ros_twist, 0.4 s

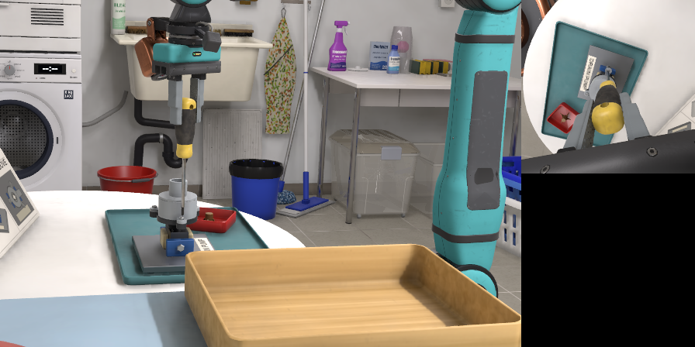R 597 9 983, 0 -1 -100, 87 49 0, 31. Camera 874 1430 1217, -27 -94 -22, -96 27 5

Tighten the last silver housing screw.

twist: {linear: {x: 0.002, y: -0.002, z: 0.001}, angular: {x: 0.01, y: 0.03, z: 2.02}}
gripper: {position: 0.023}
